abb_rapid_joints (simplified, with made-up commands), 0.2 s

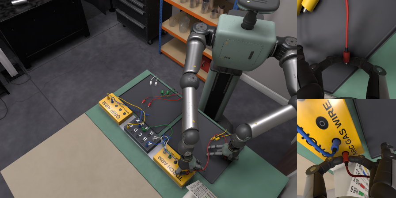R joints 86 4 -106 24 -67 19 -11, 750 -132 63, 15 18 -97, -60 80 6, 10, tips 0 -16 128, 23 89 139, 0 12 129, -23 88 140. L joints 87 14 -109 74 -68 3 59, 581 64 5, 1 -4 -100, 5 100 -4, 13, tips 0 16 129, 23 -102 129, 0 -15 131, -23 -102 129. Torso joints 807. Base. Camera 1177 -205 1271, -56 -18 -81, -29 96 -1
T_ROB_R: MoveAbsJ [85.9,3.6,-106.1,23.5,-66.9,19.5,-11.3], v10, fine, tool0;
T_ROB_R: g_MoveTo 9.8;
T_ROB_R: Set_thumb [0.0,-15.9,128.0];
T_ROB_R: Set_index [23.0,89.1,139.5];
T_ROB_R: Set_middle [0.0,11.6,129.4];
T_ROB_R: Set_ring [-23.0,88.3,139.8];
T_ROB_L: MoveAbsJ [86.9,13.7,-109.3,74.1,-67.7,3.0,58.5], v10, fine, tool0;
T_ROB_L: g_MoveTo 13.4;
T_ROB_L: Set_thumb [0.0,15.8,128.6];
T_ROB_L: Set_index [23.0,-102.4,129.0];
T_ROB_L: Set_middle [0.0,-15.3,130.7];
T_ROB_L: Set_ring [-23.0,-102.0,129.4];
Set_torso [807.3];
Set_base [0.0,0.0,0.0];

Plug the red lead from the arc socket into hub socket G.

T_ROB_R: g_MoveTo 38.8;
T_ROB_R: Set_thumb [0.0,-29.8,130.2];
T_ROB_R: Set_index [23.0,101.5,130.6];
T_ROB_R: Set_middle [0.0,28.1,130.0];
T_ROB_R: Set_ring [-23.0,102.6,128.9];
T_ROB_L: MoveAbsJ [86.6,14.4,-109.1,74.5,-67.0,3.1,58.2], v20, fine, tool0;
T_ROB_L: g_MoveTo 8.0;
T_ROB_L: Set_thumb [0.0,15.9,129.1];
T_ROB_L: Set_index [23.0,-101.9,129.6];
T_ROB_L: Set_middle [0.0,-10.4,130.7];
T_ROB_L: Set_ring [-23.0,-101.9,129.3];
